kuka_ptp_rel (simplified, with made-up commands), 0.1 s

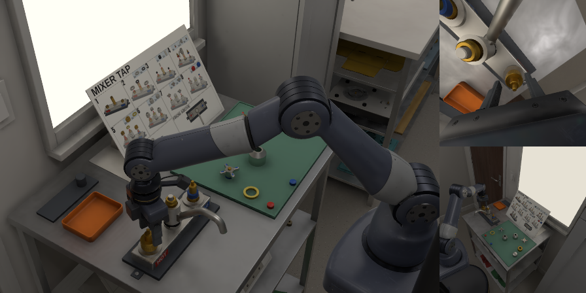R joints -42 53 54 0 73 148, 498 390 944, 0 0 -100, -96 28 0, 52. Torso joints 496. Base. Camera -145 928 1917, 48 -59 -65, -77 -64 1

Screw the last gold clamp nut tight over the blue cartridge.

PTP_REL {A1 1.52, A2 -2.73, A3 1.78, A4 -0.01, A5 0.92, A6 -6.21}
GRIP(55.1)
